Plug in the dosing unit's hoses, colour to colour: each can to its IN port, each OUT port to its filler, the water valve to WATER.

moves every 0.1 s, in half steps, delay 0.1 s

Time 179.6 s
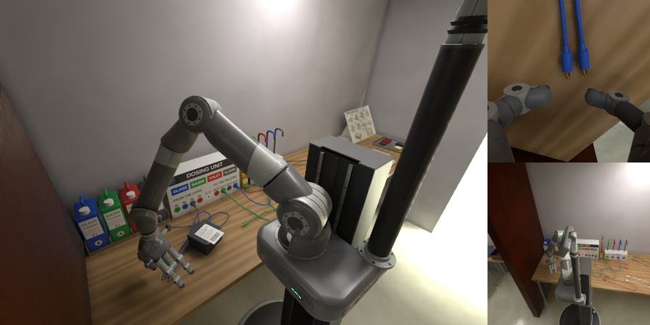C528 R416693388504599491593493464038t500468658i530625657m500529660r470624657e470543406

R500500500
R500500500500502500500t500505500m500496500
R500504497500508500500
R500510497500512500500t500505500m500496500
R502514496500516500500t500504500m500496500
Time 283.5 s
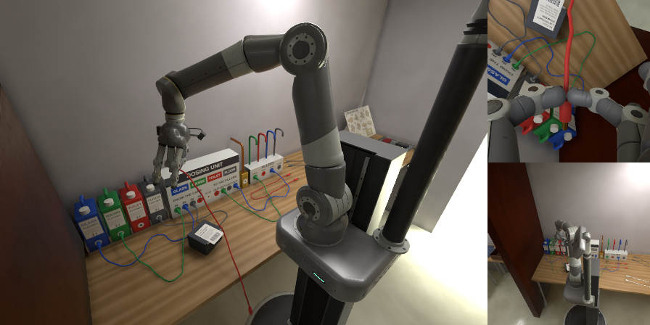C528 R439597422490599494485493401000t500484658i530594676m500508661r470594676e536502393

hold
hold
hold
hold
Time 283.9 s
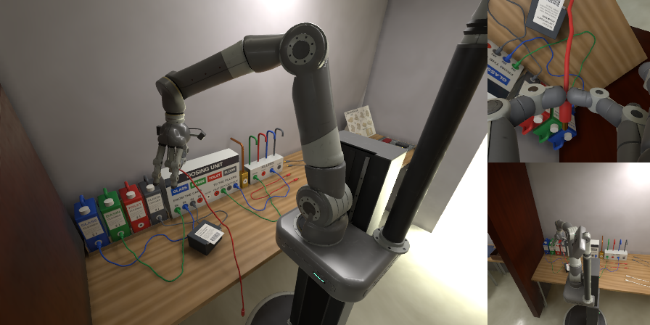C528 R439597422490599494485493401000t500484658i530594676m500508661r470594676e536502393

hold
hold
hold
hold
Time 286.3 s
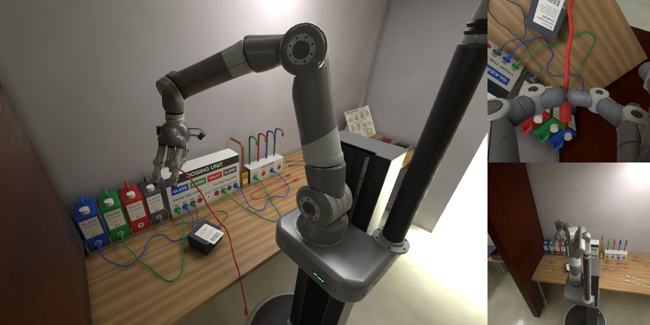C528 R439597422490599494485493401000t500484658i530594676m500508661r470594676e536502393

R540464556500508500500
R549456569500510500500
R554452578499510499500
R555450582499510499500t500510494m500484489
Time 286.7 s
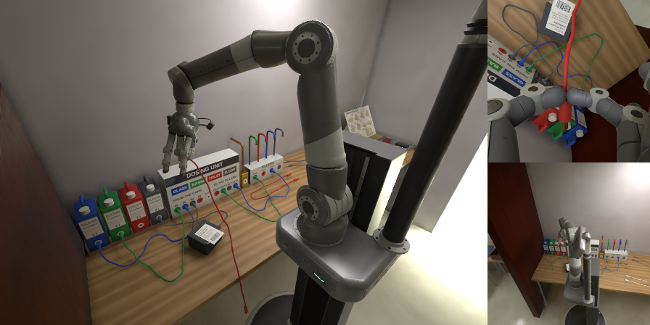C528 R447589434489599495480493402000t500484658i530594676m500508661r470594676e540501391

R555452582500510500500t500511493m500481487r500501500
R555456582501510499500t500513492m500479485
R555460582501510499500t500515490m500476482e497502511
R551466583500510497500t500516489m500474480
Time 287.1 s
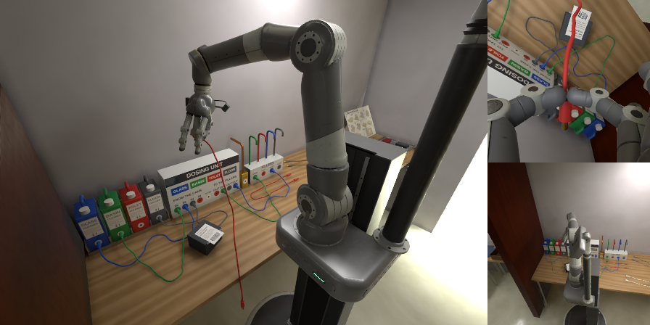C528 R460579452489599496472493404000t500485658i530594676m500508661r470595676e543500392

R547470579499510499500t500517489m500473479
R547476579500510500500
R547478579501510499500
R544480579501510499500t500518488m500472479
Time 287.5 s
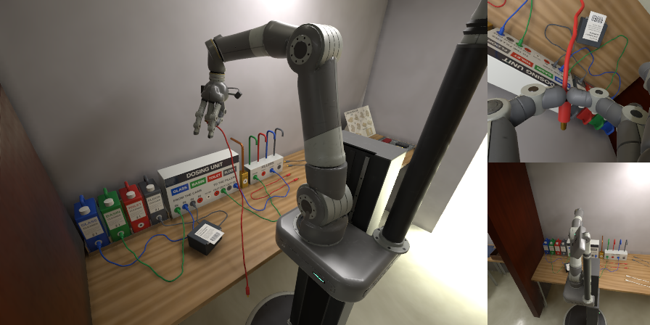C528 R471572470489599496465492407000t500485658i530594676m500508661r470595676e542502397

R543484580501510499500
R544488579500510500500e482514537
R544486579500510500500e477516537
R540486574501508499500e484520542
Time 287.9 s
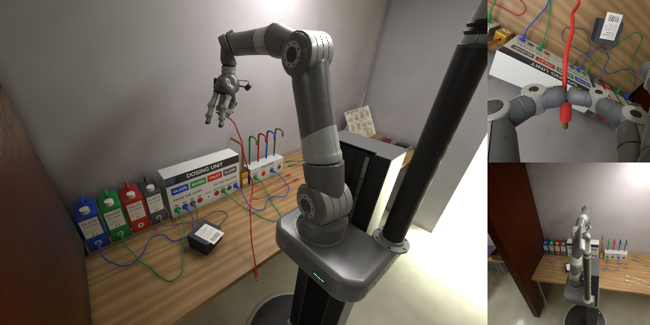C528 R481568488489599497458492410000t500485658i530594676m500507661r470595676e539504406

R534490561501508499500
R525492542
R513494521
hold
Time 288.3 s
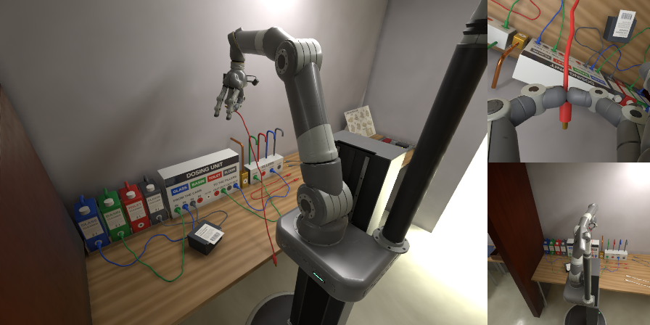C528 R488566502489599497453492412000t500485658i530594676m500507661r470595676e537508414

hold
R500500500
R500500500500502500500
hold
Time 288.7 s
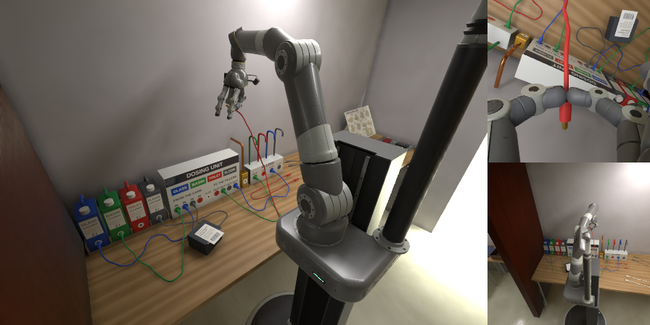C528 R489565503489599498453493412000t500485658i530594676m500507661r470595676e537509415

hold
hold
hold
hold
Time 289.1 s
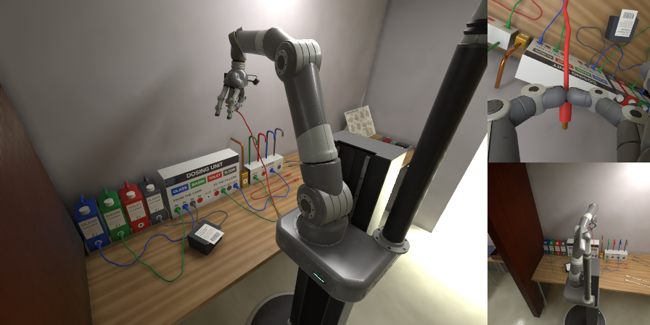C528 R489565503489599498452493412000t500485658i530594676m500507661r470595676e537509415

hold
hold
hold
hold
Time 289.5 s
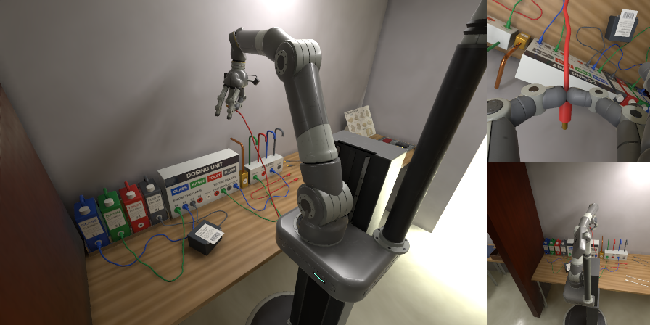C528 R489565503489599498452493412000t500485658i530594676m500507661r470595676e537509415

hold
hold
hold
hold
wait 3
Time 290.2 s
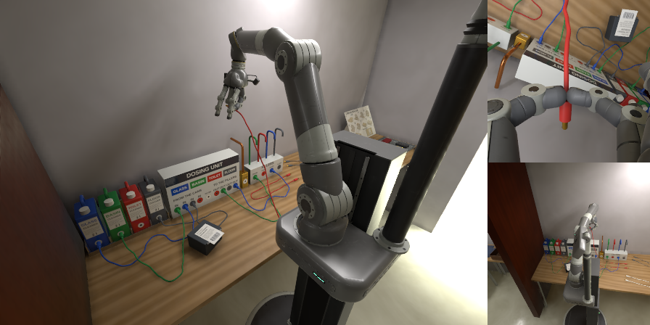C528 R489565503489599498452493412000t500485658i530594676m500507661r470595676e537509415

hold
hold
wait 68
R479498492500502500500
R457496485500504500500
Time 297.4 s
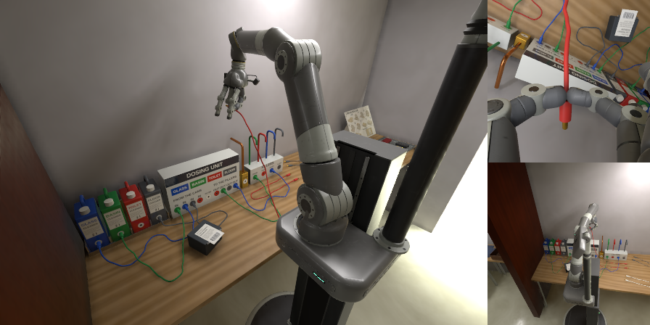C528 R488565503489599498452493413000t500485658i530594676m500507661r470595676e537509415

R443496479501504499500
R438496475500504500500
R435494475500506500500
R435494475500506500500
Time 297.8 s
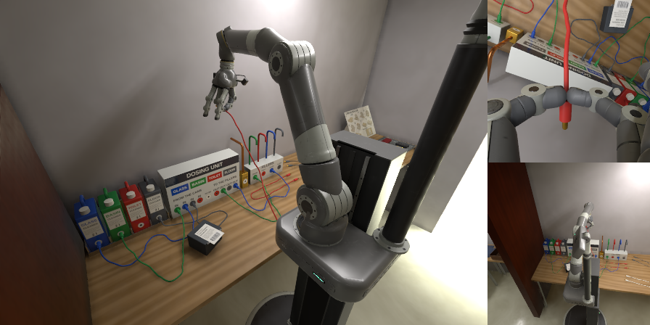C528 R475564498489599498449493414000t500485658i530594676m500507661r470595676e533509414

R433494477500506500500
R435494478501506501500
R436494477501506501500
R436494474500506500500
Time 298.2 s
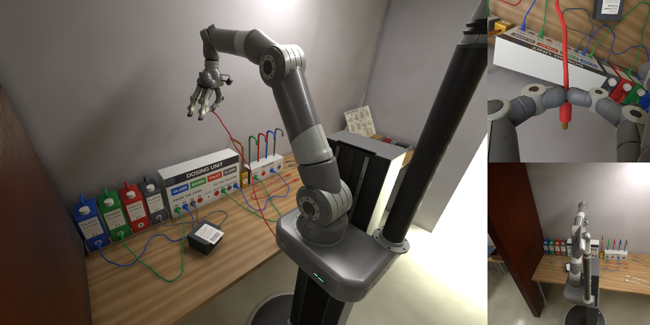C528 R461563493489599499445493417000t500485658i530594676m500507661r470595676e527511415

R435494475500506500500
R435496475499506501500
R435494475499506501500
R437494478500504500500
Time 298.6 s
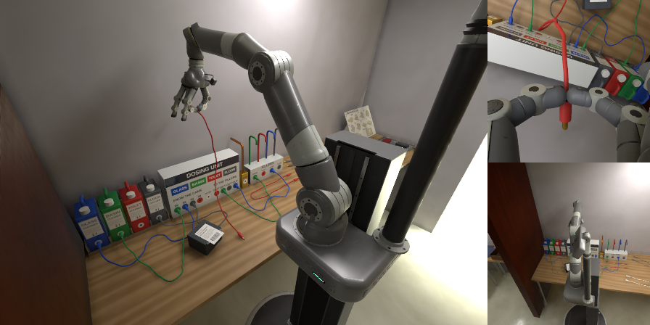C528 R448562488489599499441493420000t500485658i530594676m500507661r470595676e519515416

R446496479500504500500
R458498484501504501500
R479496492
R496498498
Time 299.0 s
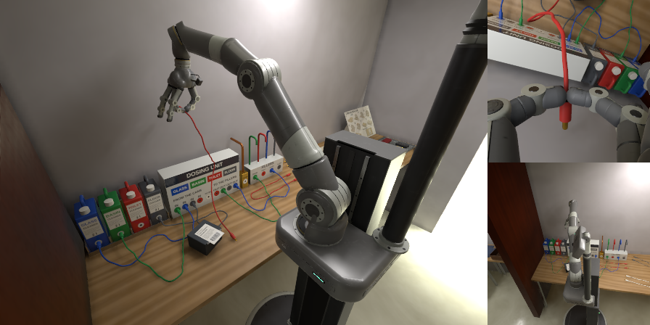C528 R435561483489599500438494422000t500485658i530594676m500507661r470595676e511520417

hold
R500500500
hold
hold
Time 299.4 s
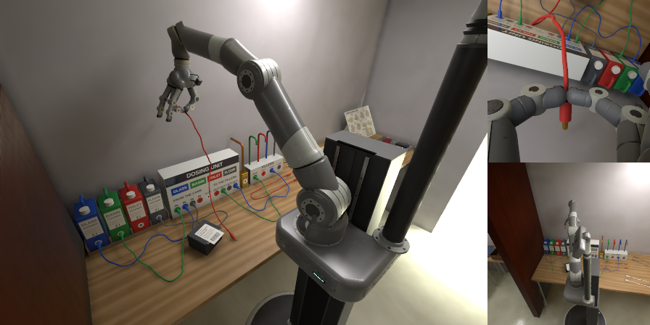C528 R435561483489599500438493422000t500485658i530594676m500507661r470595676e511520417

hold
hold
hold
hold
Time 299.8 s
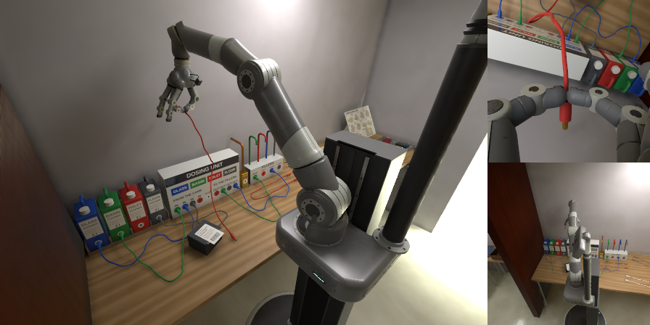C528 R435561483489599500438493422000t500485658i530594676m500507661r470595676e511520417

hold
hold
hold
hold
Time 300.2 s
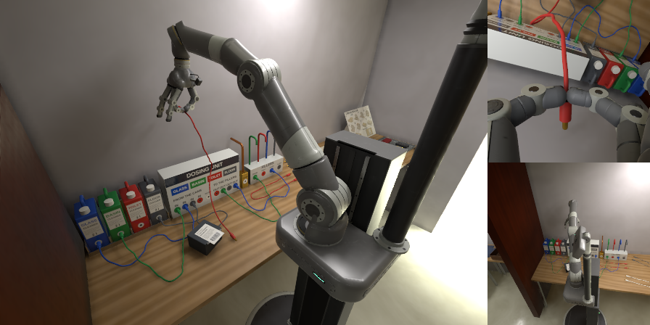C528 R435561483489599500438493422000t500485658i530594676m500507661r470595676e511520417

hold
hold
hold
hold
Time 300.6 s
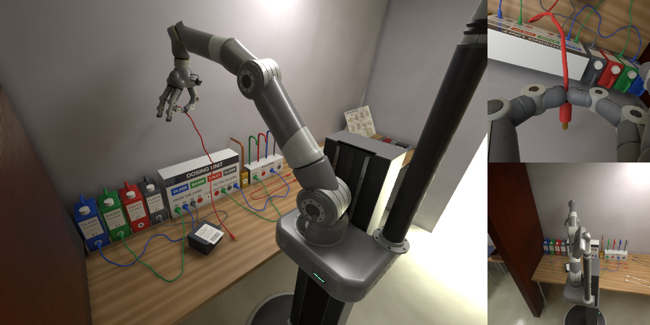C528 R435561483489599500438493422000t500485658i530594676m500507661r470595676e511520417

hold
hold
hold
hold
hold
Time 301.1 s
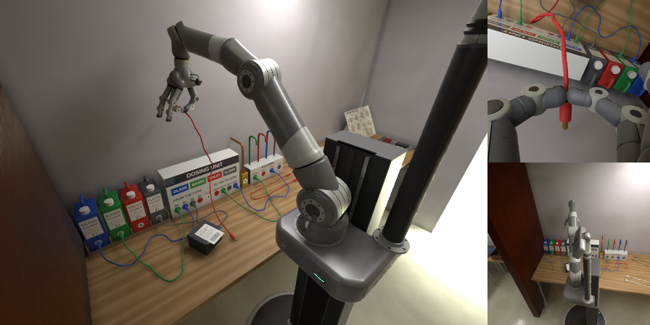C528 R435561483489599500438493422000t500485658i530594676m500507661r470595676e511520417

hold
hold
hold
hold
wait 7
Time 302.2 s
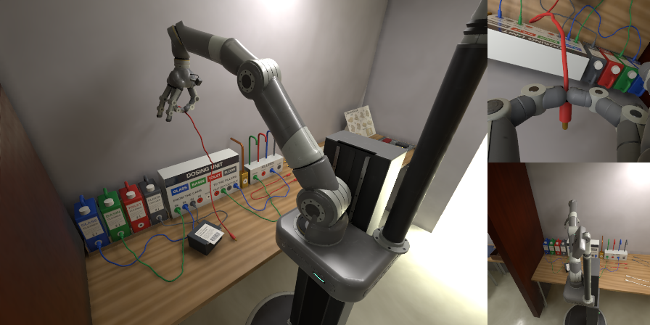C528 R435561483489599500438493422000t500485658i530594676m500507661r470595676e511520417

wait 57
R521500514
R544502528
R564502542
R577502549
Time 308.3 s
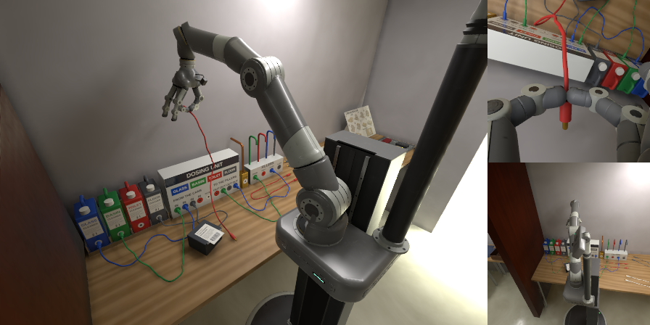C528 R441562487489599500438493421000t500485658i530594676m500507661r470595676e514519417

R582504552
R582504552
R582504552
R579504552
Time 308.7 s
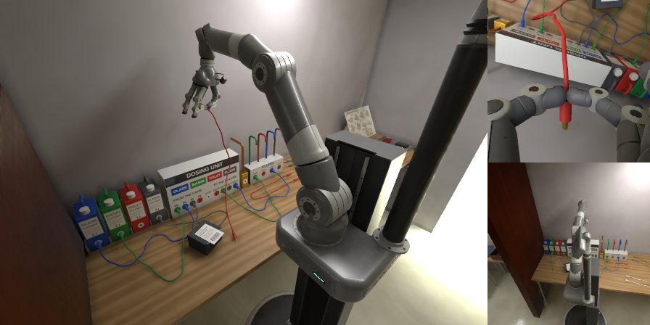C528 R459563499488599500438493422000t500485658i530594676m500507661r470595676e522516420

R579504552
R581504554
R581504554
R577508549
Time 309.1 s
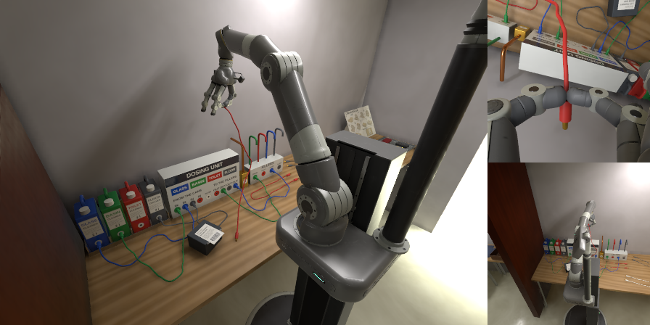C528 R477563511488599500438493421000t500485658i530594676m500507661r470595676e528516424

R558532531500502497500
R536558510500504497500
R508576488
R489586473500504500500
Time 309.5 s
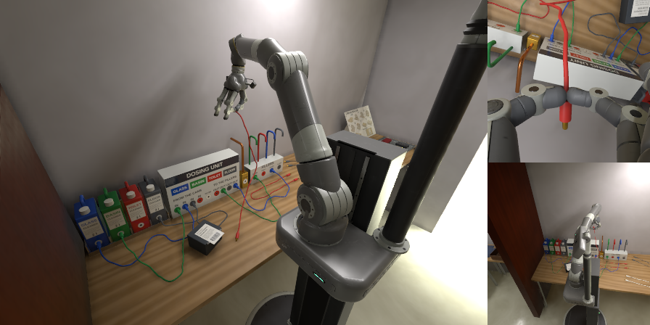C528 R488573517489599500437493423000t500485658i530594676m500507661r470595676e532516426

R479588468
R478586466500504500500
R474582462
R467580457503502500500e499492484
